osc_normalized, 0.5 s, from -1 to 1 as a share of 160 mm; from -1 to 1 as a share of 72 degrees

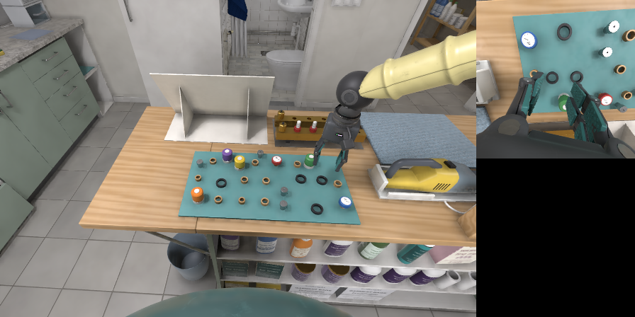R 606 -297 118, 1 0 -100, 43 90 1, 52. Base. Camera 130 -4 622, 70 -3 -72, -4 -100 0

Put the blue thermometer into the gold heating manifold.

[-0.466, -0.199, -0.149, 0.003, -0.005, 0.254, 0.08, 0.000, 0.000, 0.000]
